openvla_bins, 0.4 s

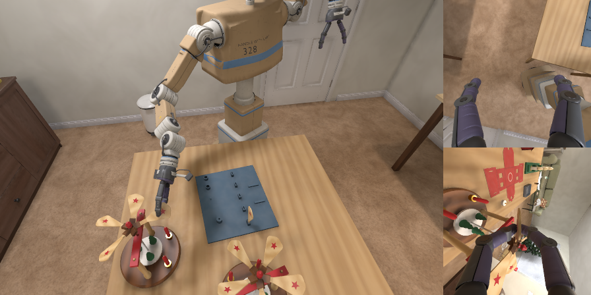R -197 206 732, -12 95 -29, 1 -29 -96, 0, tips 0 -6 145, 0 8 146. L 539 -507 1116, 15 89 44, -91 29 -28, 126, tips 0 75 146, 0 -74 147. Base. Camera 920, -3 -70 -71

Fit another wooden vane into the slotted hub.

122 131 127 128 128 128 0 128 128 128 128 128 128 128 128 128 128 128 128 255 128 128 128 128 128 128 128 128 128
